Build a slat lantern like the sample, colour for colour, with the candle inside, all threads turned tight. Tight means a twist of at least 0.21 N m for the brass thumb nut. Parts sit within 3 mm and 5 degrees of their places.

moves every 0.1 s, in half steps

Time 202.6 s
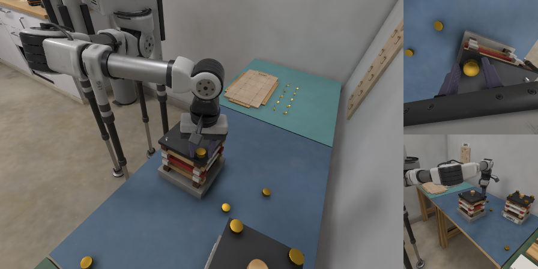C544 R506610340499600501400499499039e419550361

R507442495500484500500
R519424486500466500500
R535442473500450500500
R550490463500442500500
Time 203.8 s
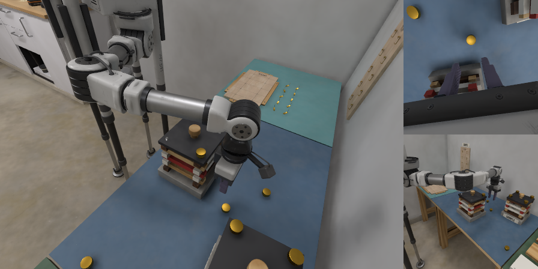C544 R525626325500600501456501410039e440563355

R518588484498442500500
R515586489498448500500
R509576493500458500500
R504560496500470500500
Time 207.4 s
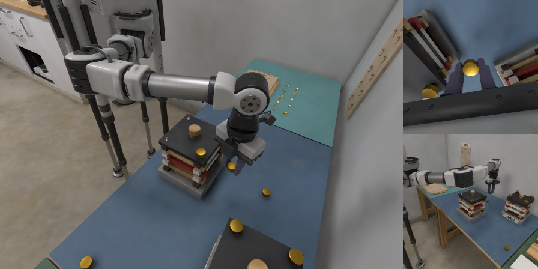C544 R526610331500600500574500433026e440558356

R487452575500436502500
R485470589500436500500
R483492595502438500500
R483508595502444500500
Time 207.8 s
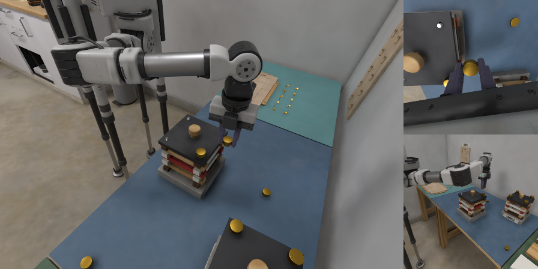C544 R523603348500600500596500471026e435554357

R486514583502454500500
R490512565500468500500
R492506541500482500500
R496504520
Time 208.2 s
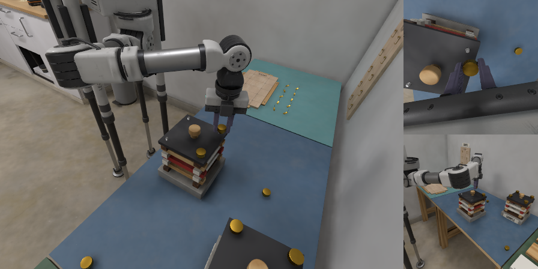C544 R521605362500600500600500496026e432556357

R499502506502498500500
hold
hold
R501500508
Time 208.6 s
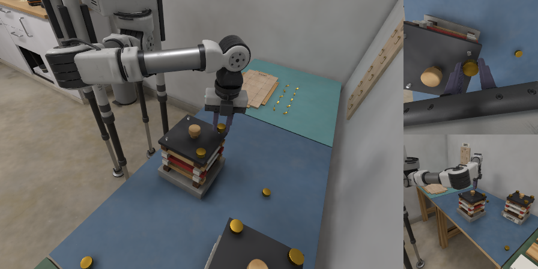C544 R521605362500600501600500497026e432556357

R501500514
R502502518
R501504514
R501508508
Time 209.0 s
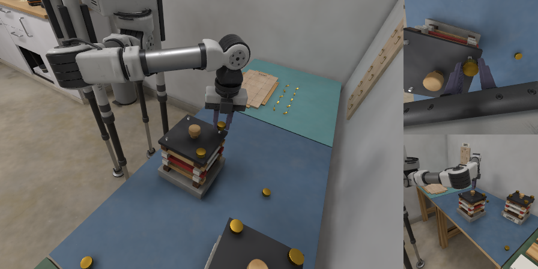C544 R521606365500600501600500497026e432556357

R500512502
R500514500
R500514500
R500512500
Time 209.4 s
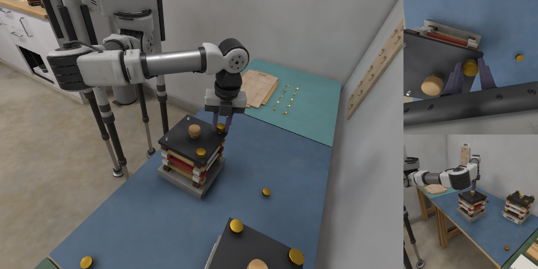C544 R521608366500600501600500497026e432557357

R500508500
hold
hold
R500504498500542500500e500498500
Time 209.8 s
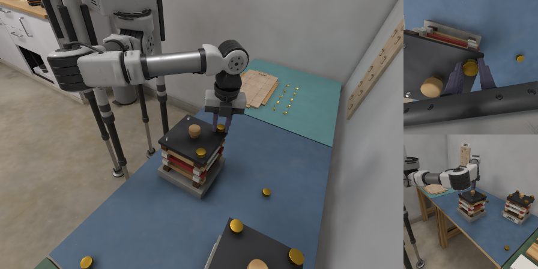C544 R521609366500600501600500495026e432558357

R500504500500586500500
R500504500500612500500
R500504500500614500504
R500504500500614500500
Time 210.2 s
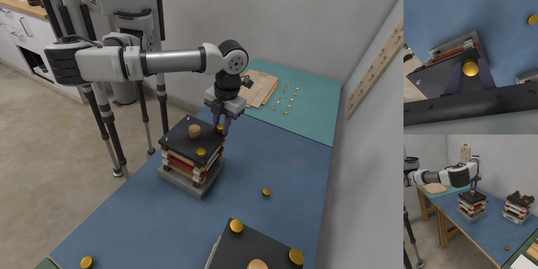C544 R521609366500600501571501429026e432554357

R500504500500614500500
R500504500500614500500
R500504500500614500500
R502504500500614500500
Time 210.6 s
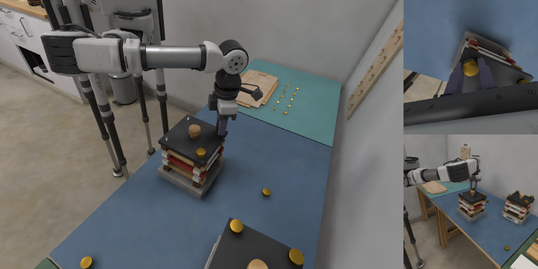C544 R521609366500600500501500400026e431549359

R502504500502614500500
R502504500502614500500e501478506
R502504500500614500500
R502504500500614500500
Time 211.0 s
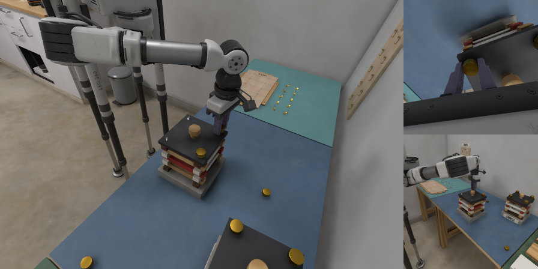C544 R521609366499600500431500428026e432544360

R502504500500614500500e500500500
R502504500500614500500
R502504500500614500500e502496500
R502504500500614500500e500504498
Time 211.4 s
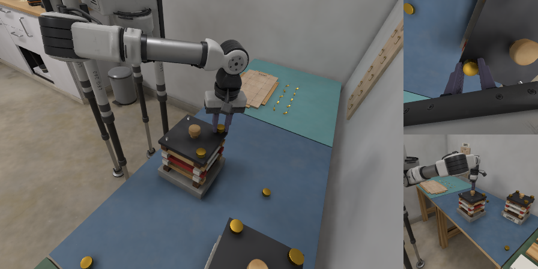C544 R521609366499600500400499497026e432542361

R504504500500614498500e500510496
R504504500500614498500
R504504500500614500500
R504504500500614500500
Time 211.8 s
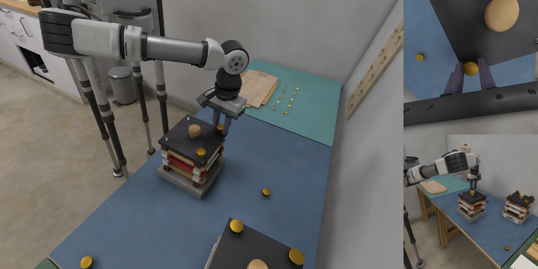C544 R521609366499600500427499568026e432540361

R504504500500608498500
R504504500500572498500
hold
hold
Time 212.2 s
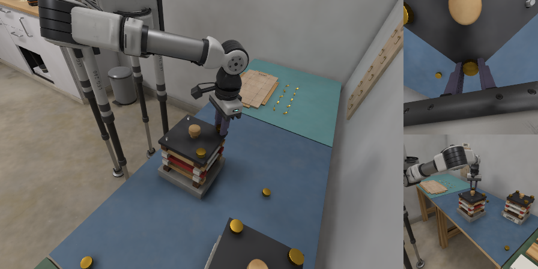C544 R521609366499600501460499592026e433535363

hold
R504504500500502500510
R504504500500502500508
hold
R504504500500500498500
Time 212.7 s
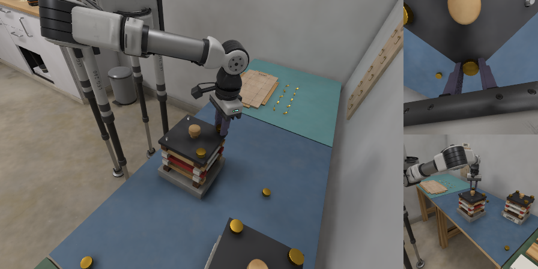C544 R521609366499600501461499592035e433535363

hold
hold
R498500500500476500500
R498500500500432500500
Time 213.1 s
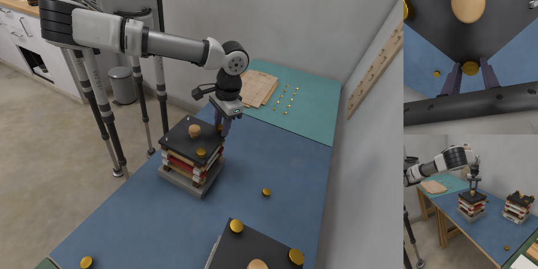C544 R521610366500600501451499587034e433536363

R500500500500398500500e495540485
R500500500500384500500
R500500500500382500500
R500500500500382500500
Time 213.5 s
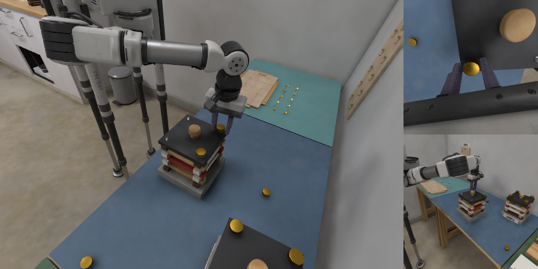C544 R521610366500600501404499527034e432543360

R500500500500382500500
R498500498498382500500
R498500500498382500500
R500500500500382500500
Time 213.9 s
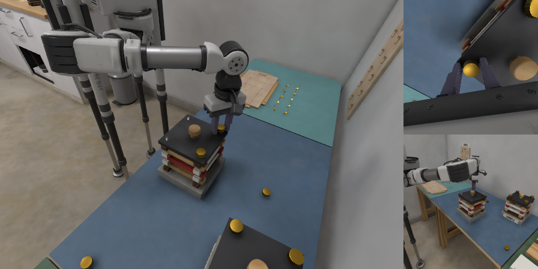C544 R521610366500600500414500448034e432549359

R500502500500382500500
R500502500500382500500e501536492
R498500500500382500500
R500500500500382500500
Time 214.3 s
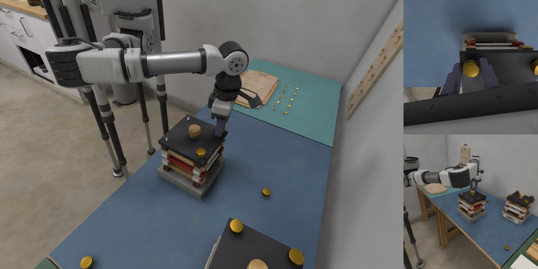C544 R521610366500600501479501402034e432555357

R500500498500382500500
R500500500500382500500
R500500500500382500500
R500500500500382500500
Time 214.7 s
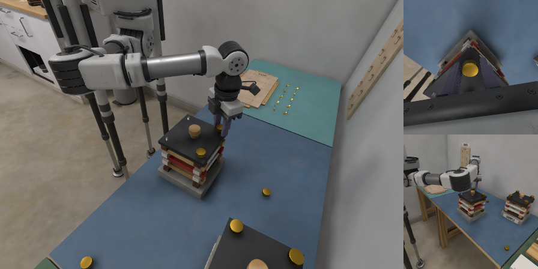C544 R521610366500600501557501418034e432559356

R500500500500382500500
R500500500500382500500
R500500500500382500500
R500500500500382500500
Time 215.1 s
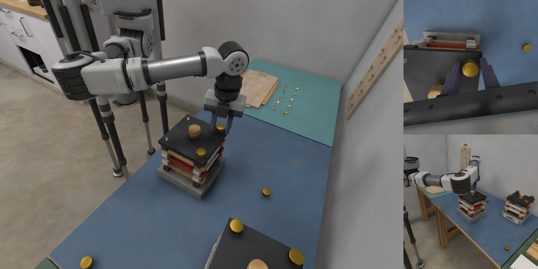C544 R521610366499600501599501485034e433563356

R500500500500382500500
R500500500500382500500e496488502
R500502500500382500500
R500500500498382500500
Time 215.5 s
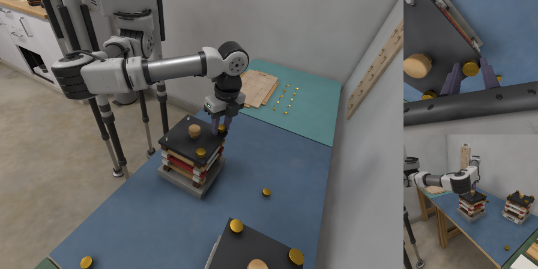C544 R521610366499600501579500561034e433562356

R500500500500382500500
R500500500500382500500
R500500500500406500500
R500500500500450500500
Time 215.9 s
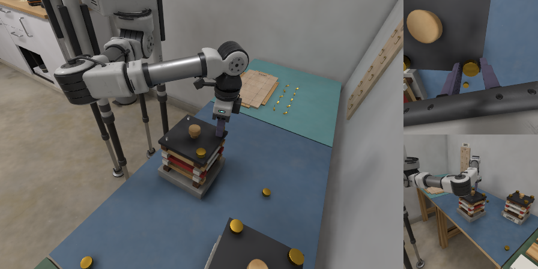C544 R521610366500600501520499598034e433565356

hold
R500500500500498500500
hold
hold
R500500500500502500486
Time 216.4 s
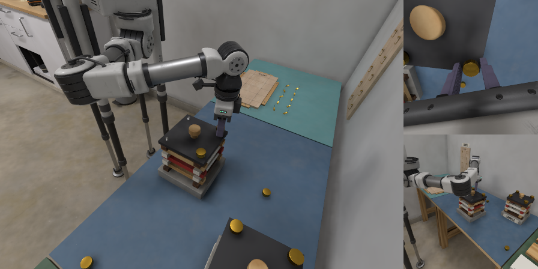C544 R521610366500600501517499599034e433565356

hold
hold
hold
hold
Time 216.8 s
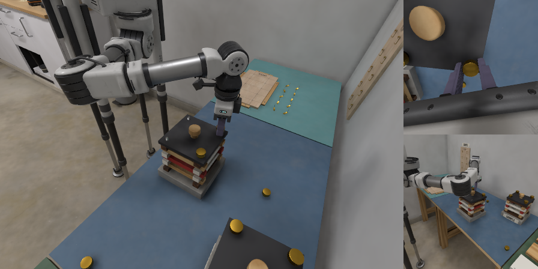C544 R521610366500600501518499598027e433565356

hold
R500500500500506500500
R500500500500544500492
R500500500500586500500
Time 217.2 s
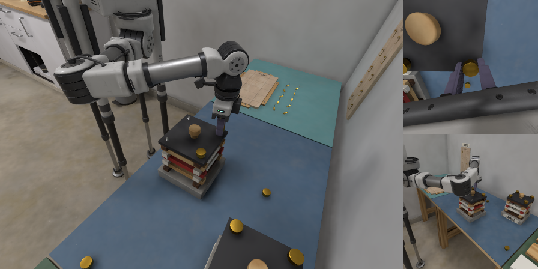C544 R521610366500600501536500593026e433565356

R500500500500612500500
R500500500500618500500
R500500500500618500500
R500500500500618500500
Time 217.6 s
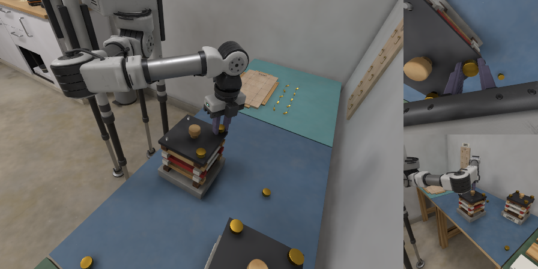C544 R521610366499600501592500539026e433561356

R500500500500618500500
R500500500500618500500
R500500500500618500500
R502500500500618500500
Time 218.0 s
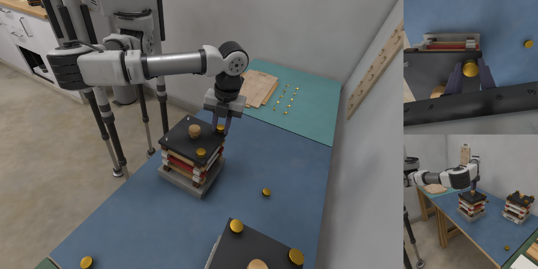C544 R521610366499600501591501460026e432557357

R502500500500618500500
R502500500500618500500
R502500500500618500500
R502500500500618498500e498482504
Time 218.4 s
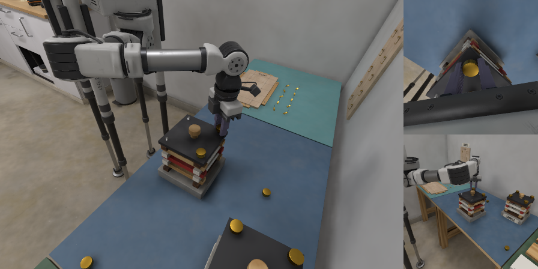C544 R521610366499600501533501406026e432552358

R502500500500618498500
R502500500500618500500
R502500500500618500500
R502500500500618500500
